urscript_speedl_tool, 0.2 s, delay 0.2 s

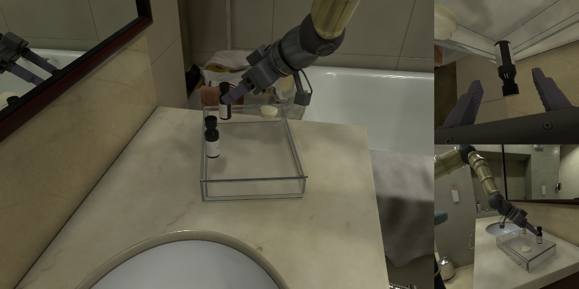R 28 350 676, -63 67 39, -52 1 -85, 67. Camera 486, -2 59 81, 100 4 0

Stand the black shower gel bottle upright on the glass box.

speedl(in_tool([-0.039, -0.002, -0.114, 0.00, 0.00, 0.00]), a=5)
rq_move(83)
